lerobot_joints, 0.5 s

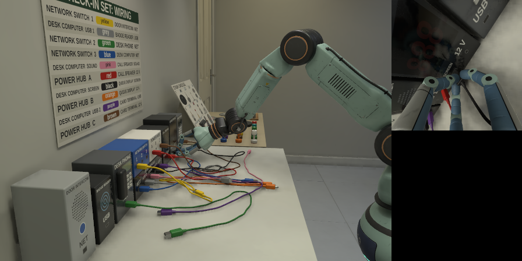R joints 28 31 101 131 34 36, 642 -248 36, 87 -3 -49, -49 2 -87, 8, tips 0 -2 143, 15 7 145, -16 7 145. Torso joints 115. Base. Camera 354 903 381, 18 -96 -22, -98 -19 -1
{"j1.pos": 28.1, "j2.pos": 31.2, "j3.pos": 101.2, "j4.pos": 131.1, "j5.pos": 33.8, "j6.pos": 36.0, "grip.pos": 6, "thumb_x.pos": 0.0, "thumb_y.pos": -2.4, "thumb_z.pos": 143.4, "index_x.pos": 14.9, "index_y.pos": 7.0, "index_z.pos": 144.8, "middle_x.pos": -15.6, "middle_y.pos": 7.0, "middle_z.pos": 144.7, "t1.pos": 115.1, "forward.pos": 0.0, "left.pos": 0.0, "turn_left.pos": 0.0}

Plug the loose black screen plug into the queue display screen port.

{"j1.pos": 27.4, "j2.pos": 32.4, "j3.pos": 98.8, "j4.pos": 130.6, "j5.pos": 32.8, "j6.pos": 37.0, "grip.pos": 4, "thumb_x.pos": 0.0, "thumb_y.pos": 3.8, "thumb_z.pos": 140.3, "index_x.pos": -14.2, "index_y.pos": -3.1, "index_z.pos": 125.6, "middle_x.pos": 14.1, "middle_y.pos": -2.9, "middle_z.pos": 125.1, "t1.pos": 115.1, "forward.pos": 0.0, "left.pos": 0.0, "turn_left.pos": 0.0}
